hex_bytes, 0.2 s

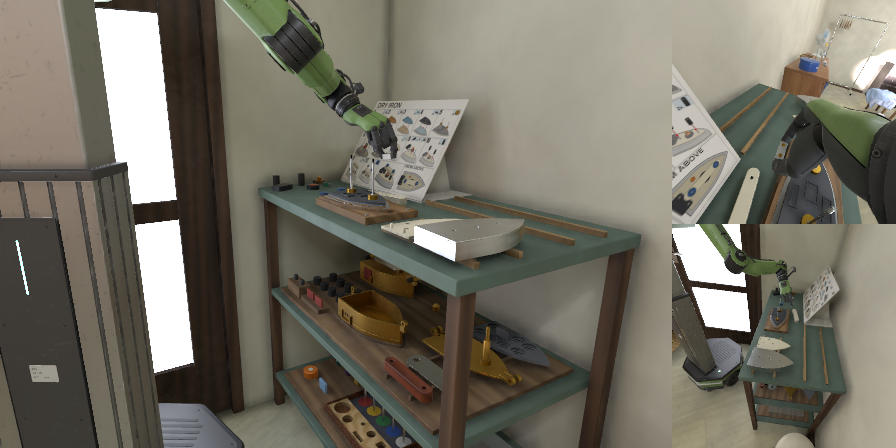R 127 114 1108, 38 92 13, 53 -10 -84, 16, tips 15 27 124, 15 70 125, 7 45 65, -10 42 58. Base. Camera 1050, 0 26 97, 100 1 0

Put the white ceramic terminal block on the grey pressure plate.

68D7DC653831899798FEB800800800800800800800800800800800800800800800
